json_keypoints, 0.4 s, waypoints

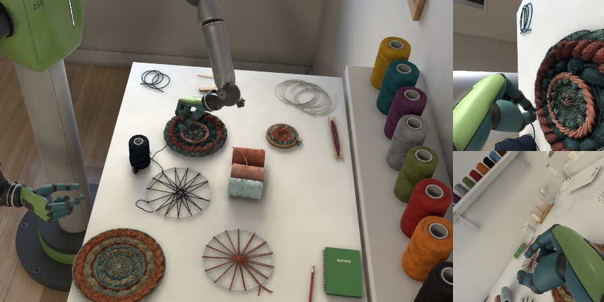R 471 -343 240, 53 85 -4, 85 -53 1, 13, tips 15 27 124, 15 66 125, 6 44 75, -10 40 66, -21 39 59. L 442 156 59, -23 -55 -81, 93 -38 -1, 0, tips 15 -42 124, 17 -51 126, 7 -45 63, -10 -43 56, -22 -42 51. Camera 1244 -955 1408, -34 59 -73, 85 53 4
{"right": {"points": [407.2, -444.9, 245.8, 456.6, -334.4, 240.3, 484.4, -351.8, 240.6], "thumb": [15.1, 27.2, 124.2], "index": [15.4, 66.1, 125.4], "middle": [6.2, 43.9, 74.7], "ring": [-9.8, 40.1, 66.0], "little": [-20.9, 39.5, 59.3]}, "left": {"points": [469.7, 221.9, 155.4, 451.7, 152.6, 58.6, 433.1, 160.1, 58.7], "thumb": [14.7, -41.8, 124.4], "index": [16.8, -51.3, 125.6], "middle": [6.6, -44.9, 62.6], "ring": [-10.0, -42.7, 55.7], "little": [-21.8, -41.8, 50.6]}}

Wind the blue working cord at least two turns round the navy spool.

{"right": {"points": [407.2, -444.9, 245.8, 456.7, -334.5, 240.3, 484.4, -351.7, 240.6], "thumb": [14.7, 27.8, 124.2], "index": [15.0, 65.5, 125.4], "middle": [6.2, 43.8, 74.7], "ring": [-9.8, 40.2, 66.0], "little": [-20.7, 39.5, 59.4]}, "left": {"points": [453.1, 251.8, 151.2, 435.0, 182.4, 54.4, 416.3, 190.1, 54.5], "thumb": [15.9, -52.8, 120.5], "index": [18.5, -40.6, 121.1], "middle": [6.6, -44.2, 63.1], "ring": [-10.3, -42.3, 56.1], "little": [-21.4, -41.8, 50.5]}}
